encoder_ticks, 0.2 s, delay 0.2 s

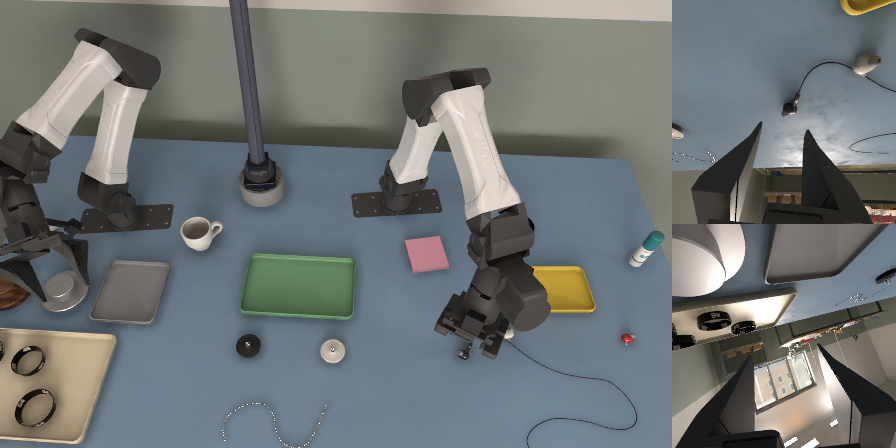R joints -34 -41 148 31 45 -28, 293 -332 108, 79 31 -53, -28 95 15, 75. L joints -14 12 105 46 74 -46, 412 370 57, 32 -20 -93, 57 82 2, 50. Camera 767 114 882, -60 4 -80, 7 100 0
1655,1583,3734,2396,2562,1730,75,1891,2188,3248,2576,2892,1521,50

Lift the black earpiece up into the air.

1655,1583,3734,2396,2562,1730,75,1896,2204,3260,2536,2900,1515,50
